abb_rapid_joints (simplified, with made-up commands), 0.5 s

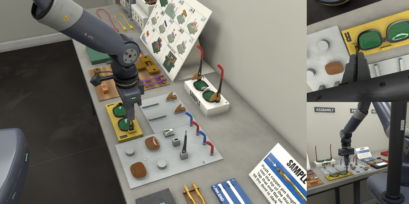R joints -27 44 90 0 46 13, 466 204 74, 0 0 -100, -24 97 0, 4. Torso joints 521. Base. Camera 482 -470 657, 6 78 -62, 99 -11 -3
MoveAbsJ [-26.7,44.2,89.9,-0.1,45.6,12.7], v10, fine, tool0;
g_MoveTo 3.7;
Set_torso [520.5];
Set_base [0.0,0.0,0.0];

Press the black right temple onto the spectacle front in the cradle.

MoveAbsJ [-26.7,45.9,90.0,-0.1,43.8,12.8], v20, fine, tool0;
g_MoveTo 0.0;
Set_base [-0.1,-0.1,0.0];
